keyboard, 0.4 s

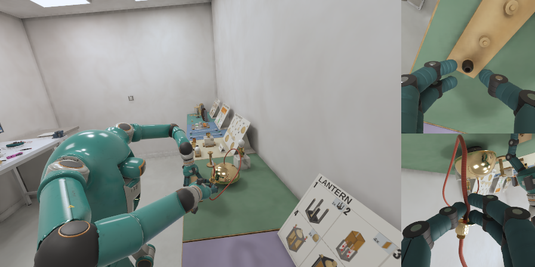R -3 442 664, 36 36 86, -90 -12 43, 1, tips 0 -10 147, 12 8 148, -12 7 147. L -85 585 843, 12 98 -17, 84 0 55, 26, tips 0 22 145, 12 -21 147, -12 -21 147. Base. Camera 643, -3 30 95, 100 10 0

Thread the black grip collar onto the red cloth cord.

R> x1 L> d3 f23 s3
